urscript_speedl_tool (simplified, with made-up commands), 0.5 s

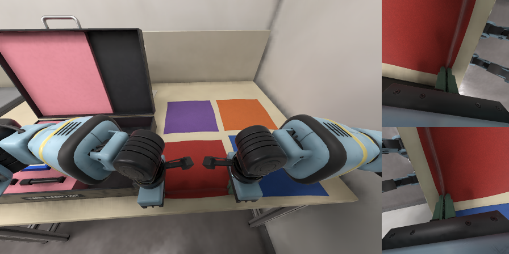R 125 408 141, -1 100 1, -5 -1 100, 3. L -89 408 130, 0 100 1, 7 1 -100, 2. Base. Head 0 45. Camera 422, 0 71 71, 100 0 0

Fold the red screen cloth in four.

right: speedl(in_tool([0.000, 0.010, -0.013, 0.00, 0.00, 0.00]), a=5)
right: rq_move(254)
left: speedl(in_tool([0.001, -0.008, -0.014, 0.00, 0.00, 0.00]), a=5)
left: rq_move(255)
set_base([0.000, 0.000, 0.000])
set_head([0.00, 0.00])
